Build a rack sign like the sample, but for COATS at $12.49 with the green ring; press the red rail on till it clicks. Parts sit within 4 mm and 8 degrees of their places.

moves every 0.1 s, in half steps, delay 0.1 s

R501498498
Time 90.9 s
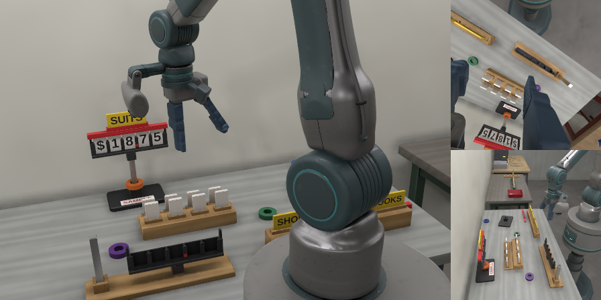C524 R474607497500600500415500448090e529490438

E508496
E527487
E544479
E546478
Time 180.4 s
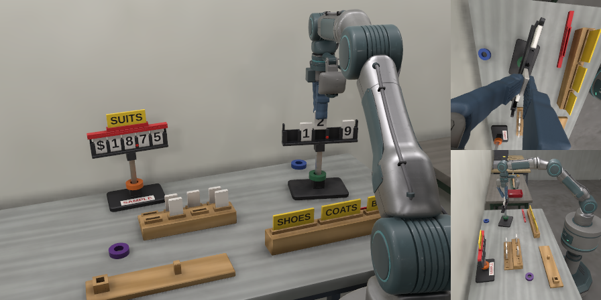C524 R565628590499600496507496400006e571556497

R498534498
R498530496
R498520496
R500508496
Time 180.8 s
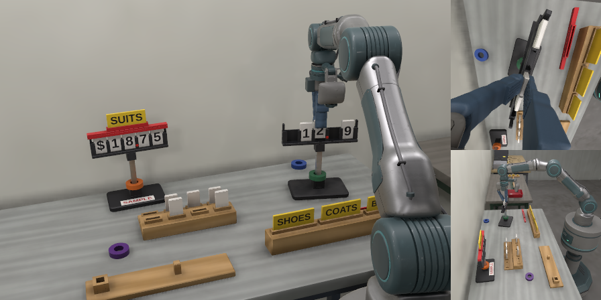C524 R565635590499600496507496400006e571557497

R500502496
hold
hold
R498498498500500500513
hold
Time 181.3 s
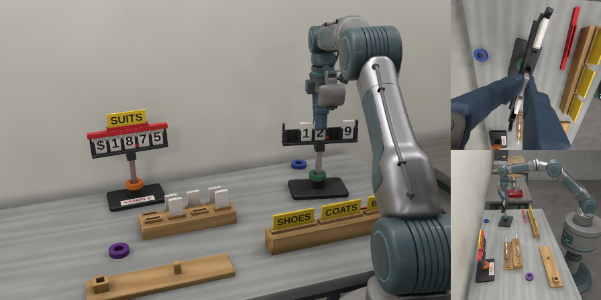C524 R565636590499600496507496400006e571557497

hold
hold
R500496496
hold
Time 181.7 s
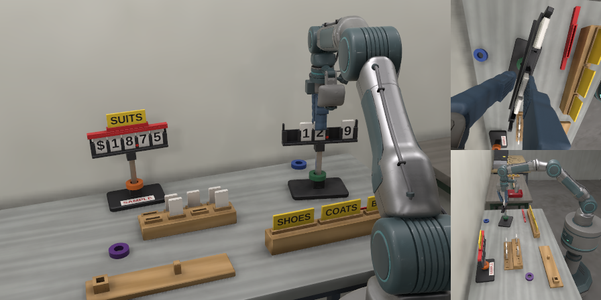C524 R565636590499600496507496400020e571557497

R500488494
R500472492
R495452490502500500500
R485434489504500500500
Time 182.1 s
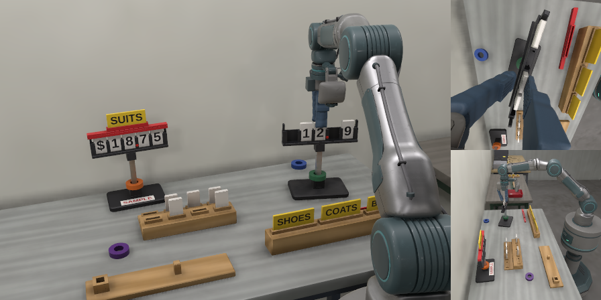C524 R565632589499600496507496400020e571556497

R461438486512498501500
R429458480522496503500
R408484474532496506500
R406502475536496507500
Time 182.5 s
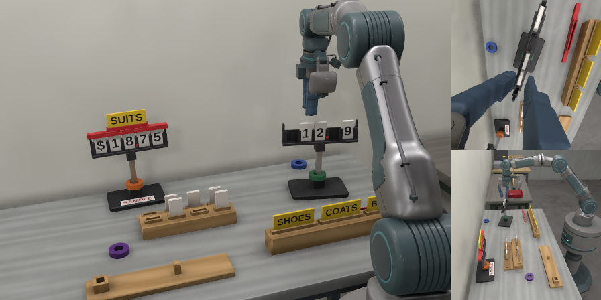C524 R554622586498600507508508401020e568549489

R411514479535496509504
R413522480535494511500
R410524477535494512500
R404524475535494514500
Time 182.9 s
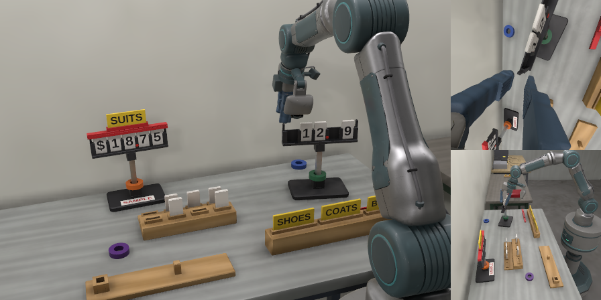C524 R536626582491594532510533406024e563537473

R399526473528492514500
R399530471518492513500
R398530469509492510500
R398530467501492506500
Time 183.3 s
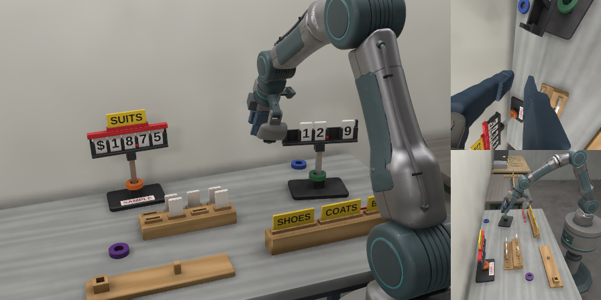C524 R515632577481586548511550414024e559534466

R399530466495490505500
R401532465489490502500
R401532465481492496500
R404532462473492491500
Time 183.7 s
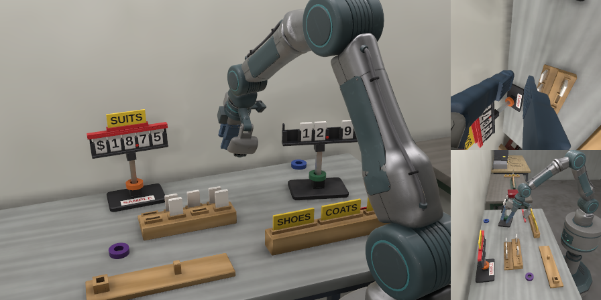C524 R493639570477588542516546413024e550536467

R408532463468492486500
R414530464467494483500
R415530468469494484500
R419530468472494482500
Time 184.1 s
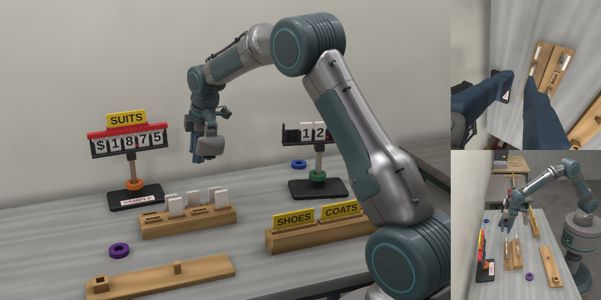C524 R474646563486597520523523406024e537547475

R427536472474496483500
R436542476480498484500
R455544483484498489500
R474540489491498493500
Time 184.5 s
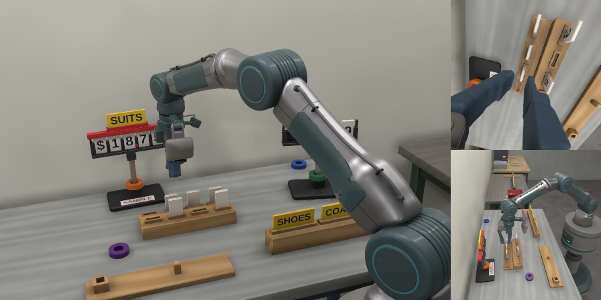C524 R459655558498600503528503404024e522565484

R491530495
R499518498
R502508499499500502500
hold
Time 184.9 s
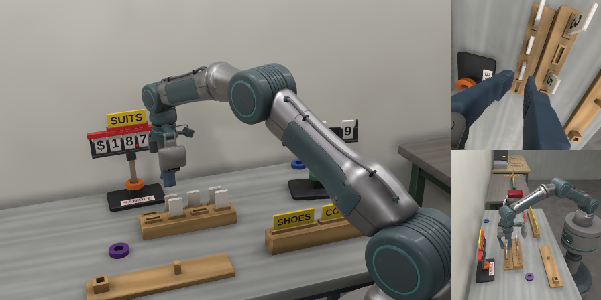C524 R456661557500600500528500404024e517572486

hold
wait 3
R504498501
R506498502
hold
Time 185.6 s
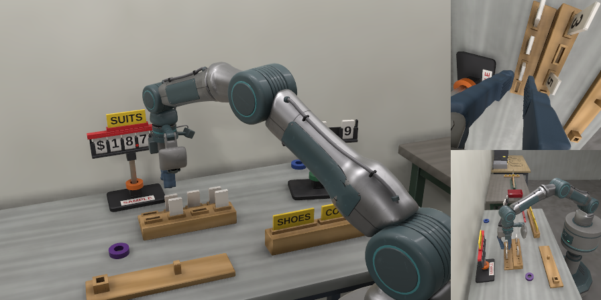C524 R456662557500600500528500404024e517573486

R504496499
hold
hold
R502516499
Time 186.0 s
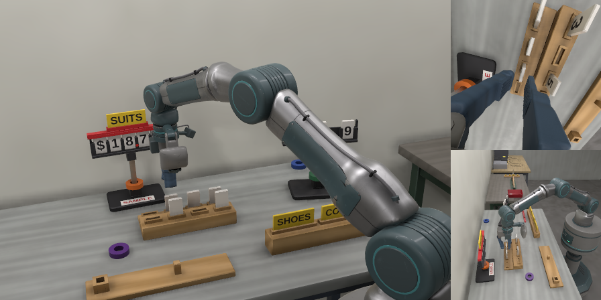C524 R457661557500600500528500404024e518573486

R502536501
R502548501
R501544502
R501536502
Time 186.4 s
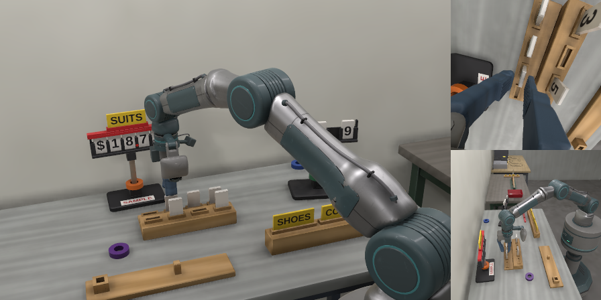C524 R457669557500600500528500404024e517575488

R501524502
R501512502
R502506501
R502502501
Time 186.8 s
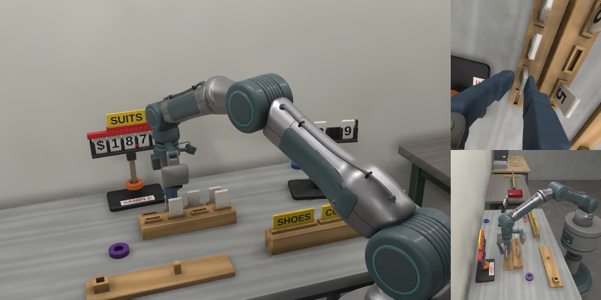C524 R457675558500600500528500404024e516578489

hold
hold
R502496499500500500476
hold
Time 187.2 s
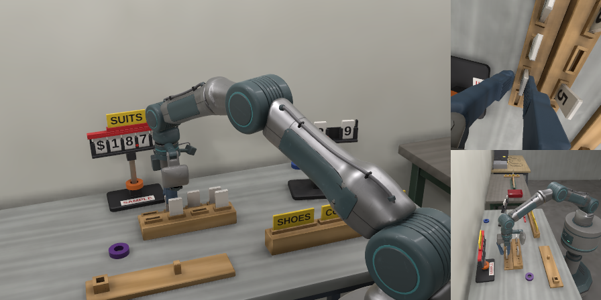C524 R457675558500600500528500404024e516579489

hold
hold
hold
hold
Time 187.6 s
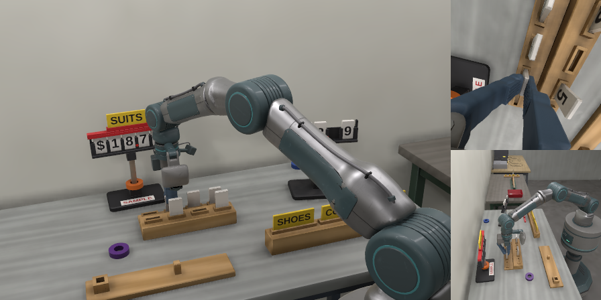C524 R457675558500600500528500404006e516579489

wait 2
R502480499
R504458499
R508430500503506503500
R514418502505514504500
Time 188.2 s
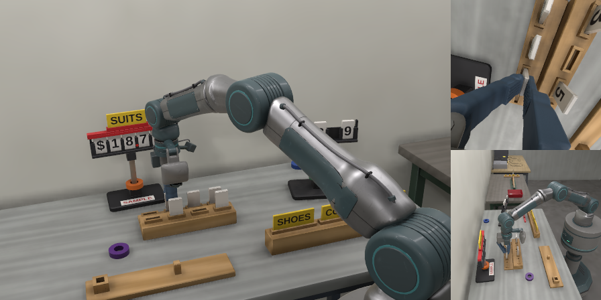C524 R457671558500600500528500404006e516577489

R521418506508526508500
R526430510511538513500
R530440512513542517500
R533446511514542516500
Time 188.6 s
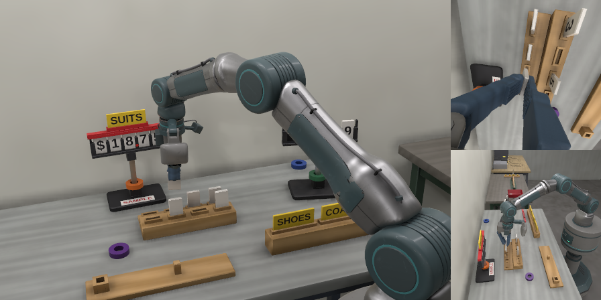C524 R460656560495600506510507401006e522565484

R534454513512542516500
R533458514511542517500
R534462516510542519500
R536464515510540520500
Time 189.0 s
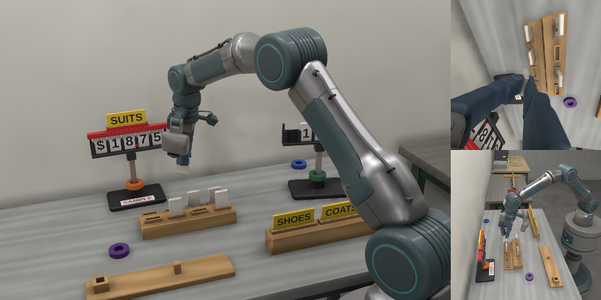C524 R467646563486597518478515404006e531553478

R537468514508540521500
R537470514508542521500
R537472514507542521500
R537474514505540522500
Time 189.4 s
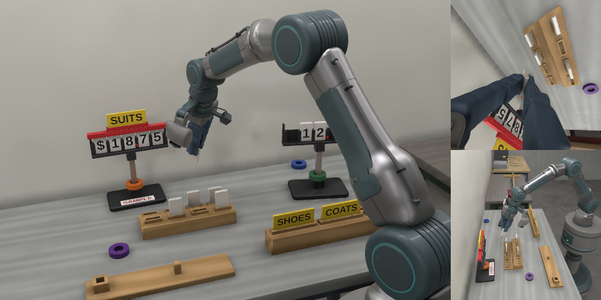C524 R474639567479593530448515416006e539545473

R539474515506540523500
R540476515503542523500
R539478513501542521500
R539478513500542521500
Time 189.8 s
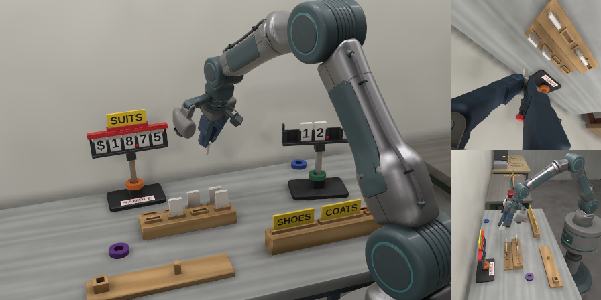C524 R482634570475588540423507436006e545539469

R539478514499540522500
R540480514497540521500
R542480515492542521500
R540480512489542519500
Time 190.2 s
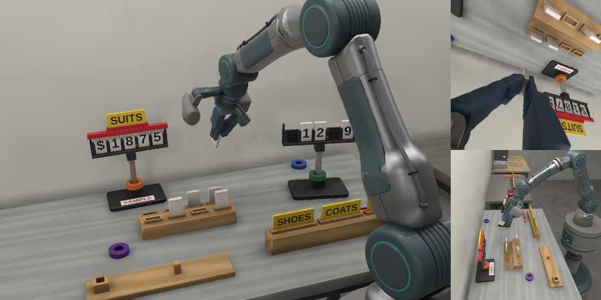C524 R490631573474585546408493462006e549536467

R540480512490542518500
R541480513489542519500
R542480511487542518500
R543480511485542515500
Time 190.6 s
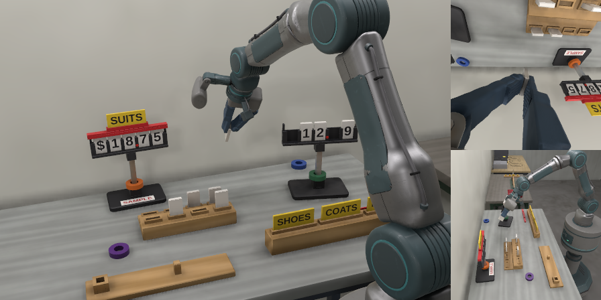C524 R498627577476585547403477493006e553535466

R542482512484540513500
R542482512482540511500
R541482510480542511500
R541480509480542510500
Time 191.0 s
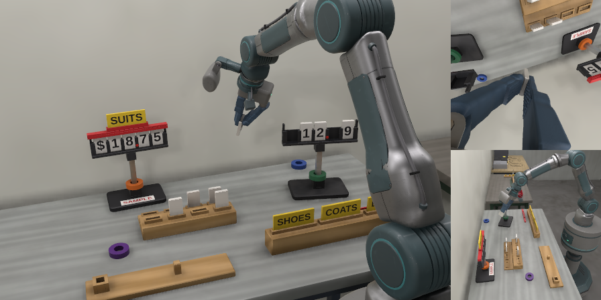C524 R507624579481588543409468525006e555535468

R541482510481542507500
R541482510481542507500
R543482511480542507500
R545480509481542506500
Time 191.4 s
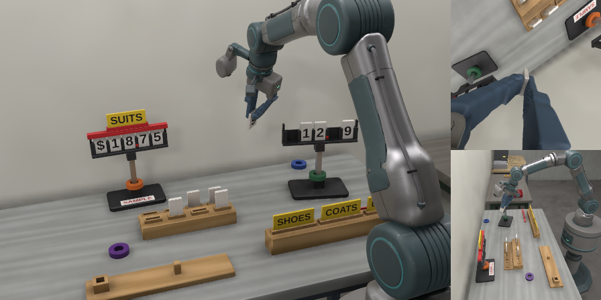C524 R516620582487593534424469556006e556537472

R545480509480542503500
R545478510480542501500
R546480512479542502500
R549480512480542502500
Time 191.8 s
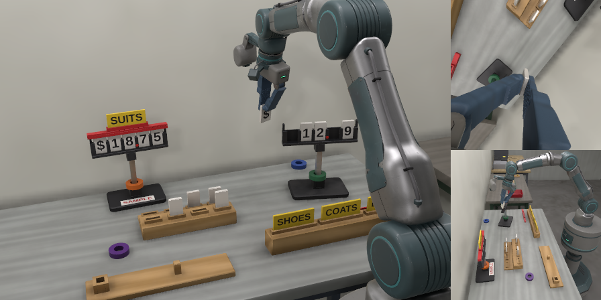C524 R525616585493597523446477581006e558542478

R554480513482542500500
R557480514481542498500
R557490513484540499500
R552504514486534498500
